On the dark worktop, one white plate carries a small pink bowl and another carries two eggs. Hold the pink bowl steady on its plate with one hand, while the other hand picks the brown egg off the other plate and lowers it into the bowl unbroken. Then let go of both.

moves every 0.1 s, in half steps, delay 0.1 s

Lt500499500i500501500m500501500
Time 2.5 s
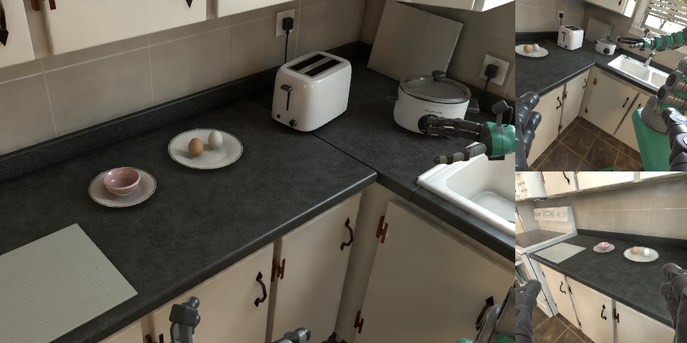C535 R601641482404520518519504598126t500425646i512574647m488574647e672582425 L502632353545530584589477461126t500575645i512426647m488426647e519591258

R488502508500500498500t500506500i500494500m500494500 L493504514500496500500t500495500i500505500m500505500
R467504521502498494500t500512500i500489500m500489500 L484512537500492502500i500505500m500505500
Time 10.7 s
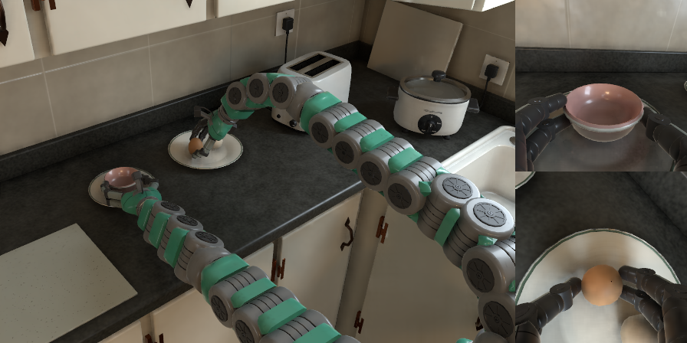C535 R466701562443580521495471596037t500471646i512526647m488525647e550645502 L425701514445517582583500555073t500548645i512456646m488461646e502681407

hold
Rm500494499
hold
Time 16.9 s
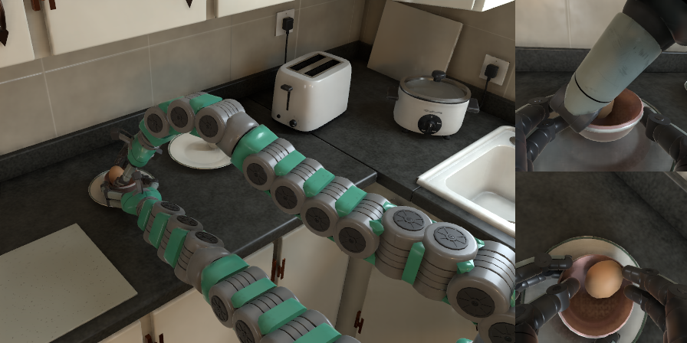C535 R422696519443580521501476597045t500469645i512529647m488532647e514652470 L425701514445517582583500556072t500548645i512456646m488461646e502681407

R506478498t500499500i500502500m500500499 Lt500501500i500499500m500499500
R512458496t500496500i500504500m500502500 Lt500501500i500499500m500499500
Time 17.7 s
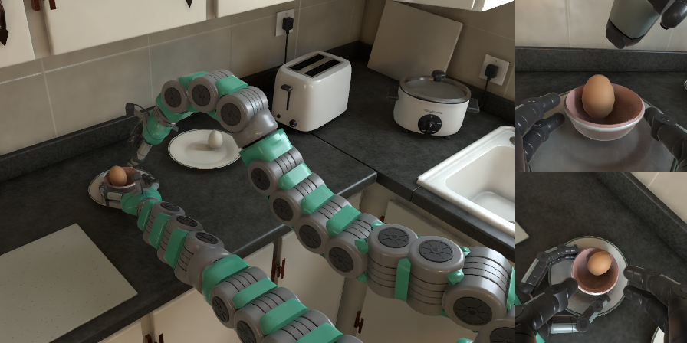C535 R435676516443579521501475597049t500466645i512532646m488532646e517654470 L426702514446517582583500555092t500557645i512447647m488449647e502681407

R554462490e530478491 L511494478t500499500e536496499
R540476492e522480491 L515492475m500498500e538494496
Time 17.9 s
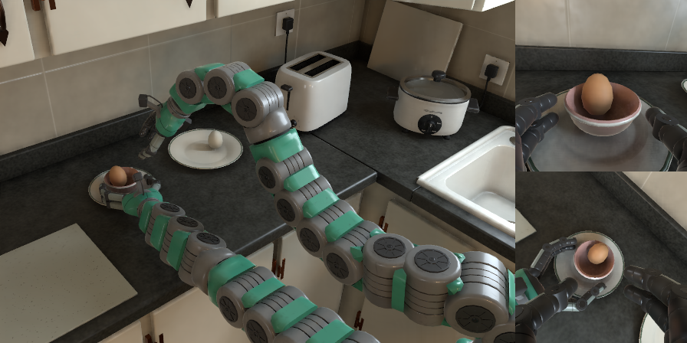C535 R442670514442579521501475597049t500466645i512532646m488533646e521653469 L427701512446517582583500555095t500557645i512445646m488445647e505682408

R534482493e520482491 L517490475e536490493
R532486493e518484489 L519488473e536484489
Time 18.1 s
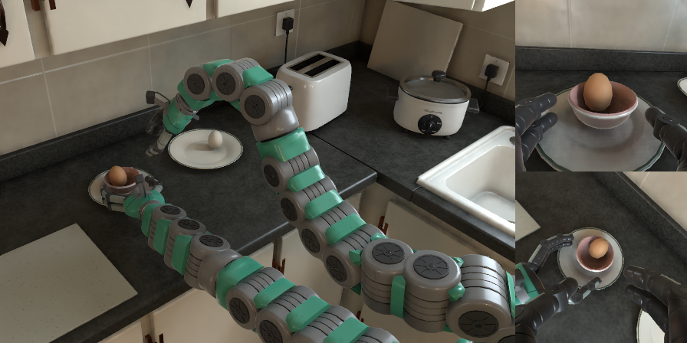C535 R446668513443579521501475597049t500466645i512532646m488533646e524652469 L428700509446517582584500555095t500557645i512445646m488444646e509681407

R528490495e517486487 L525480465e543472484
R524492497e513486487 L530474457e547460478
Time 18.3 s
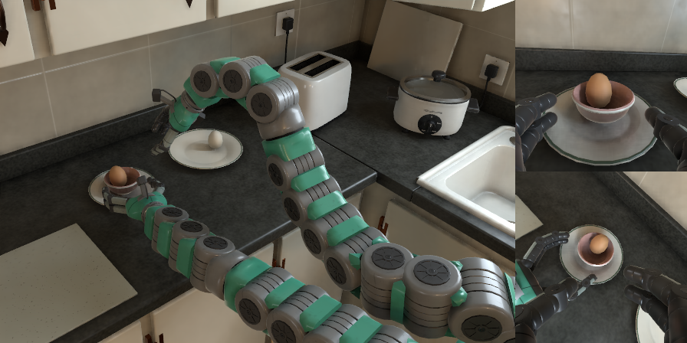C535 R449666513443579521501475597049t500466645i512532646m488533646e526650467 L431698506446517582583500555095t500557645i512445646m488444647e513680406

R520492497500500498500e511486486 L532470453e545448472
R512494496 L532460451e541434468
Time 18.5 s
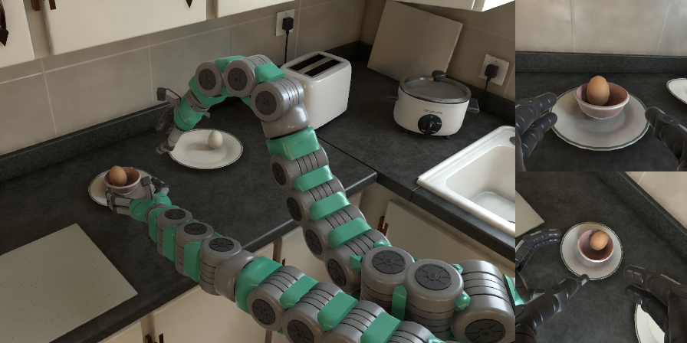C535 R452665513443580520501476597049t500466645i512532646m488533646e528649466 L434695501446517582584500555095t500557645i512445646m488444647e519676403

L532450449e538426462
L526454459498500500500e522424463
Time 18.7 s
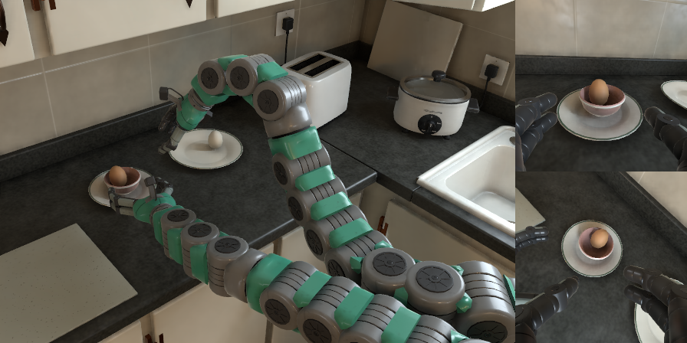C535 R453665513443580521501475597049t500466645i512532646m488533646e529648465 L438690495446517582583500555095t500557645i512445646m488444647e524670400

L517472475e501428470
L513474487e487428471
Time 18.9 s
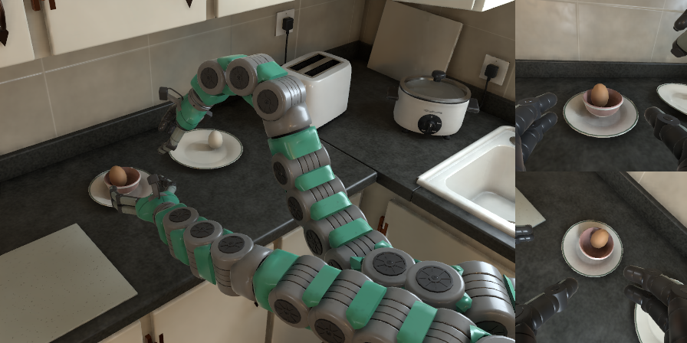C535 R453665512444580520500475597049t500466645i512532646m488533646e529648465 L440685490445517582583500555095t500557645i512445646m488444647e527663396

L510474488e483434471
L506480492e485454479
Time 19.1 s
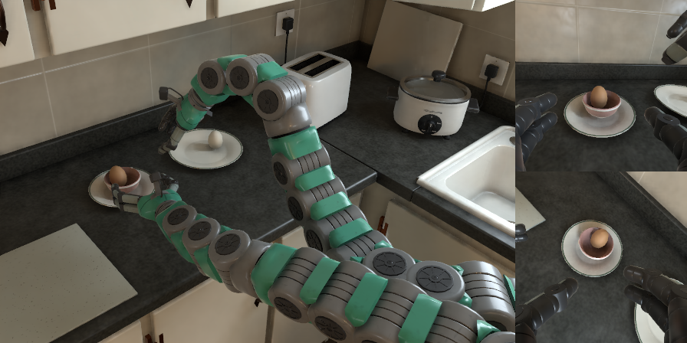C535 R453665512444580521501475597049t500466645i512532646m488533646e529648465 L441683489445516582583500555095t500557645i512445646m488444647e526656393

Le490478490
hold
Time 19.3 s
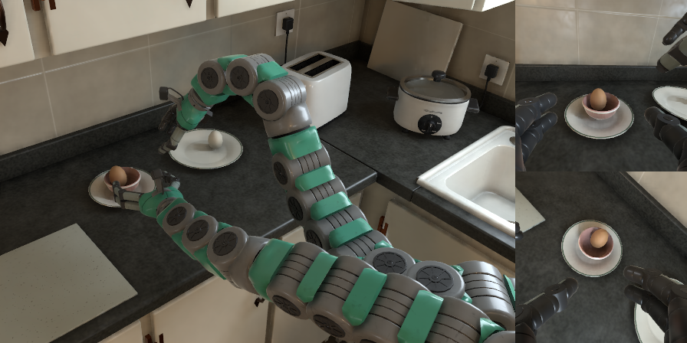C535 R453665512444580521501475597049t500466645i512532646m488533646e529648465 L442681489445517582583500555095t500557645i512445646m488444647e525651391

R500500500
hold
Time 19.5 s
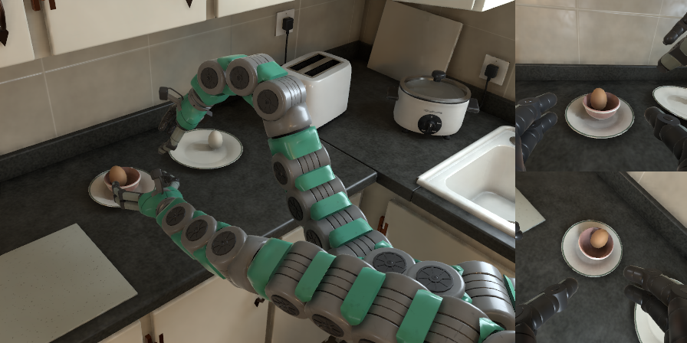C535 R453665512444580521501475597049t500466645i512532646m488533646e529648465 L442681489445517582583500555095t500557645i512445646m488444647e524651390

hold
hold
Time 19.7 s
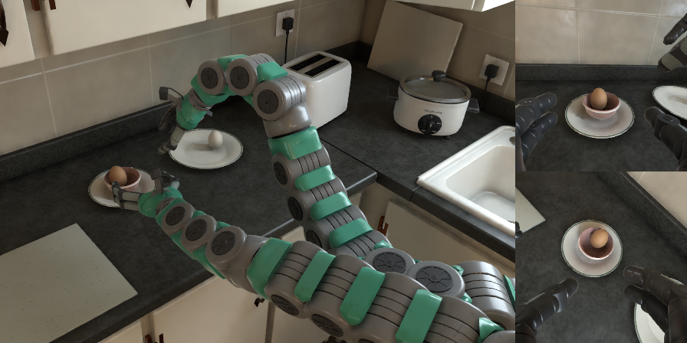C535 R453665512444580521501475597049t500466645i512532646m488533646e529648465 L442681489446517582583500555095t500557645i512445646m488444647e524650390

hold
hold
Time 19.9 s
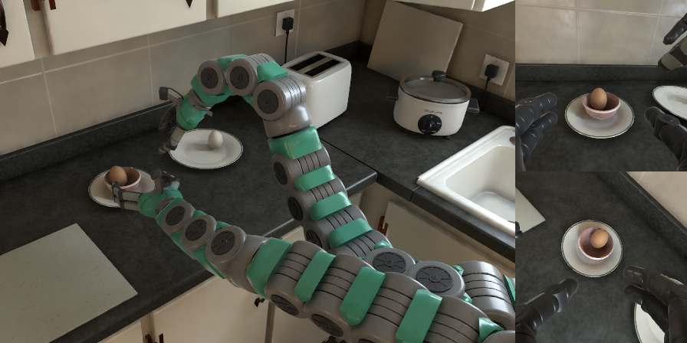C535 R453665512443580521501475597049t500466645i512532646m488533646e529648465 L442681489446517582583500555095t500557645i512445646m488444647e524650390

hold
hold
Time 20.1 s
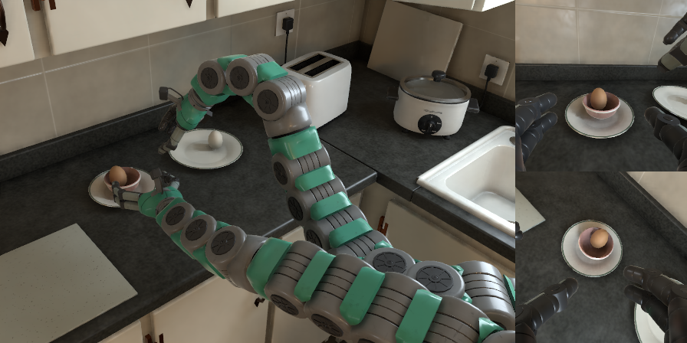C535 R453665512443580521501475597049t500466645i512532646m488533646e529648465 L442681489446517582583500555095t500557645i512445646m488444647e524650390

hold
hold
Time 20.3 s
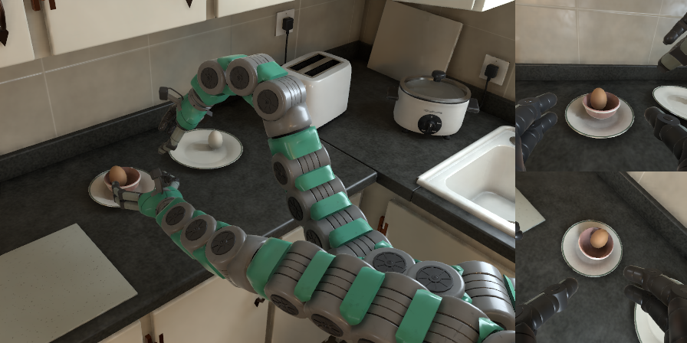C535 R453665512443580521501475597049t500466645i512532646m488533646e529648465 L442681489446517582583500555095t500557645i512445646m488444647e524650390

done
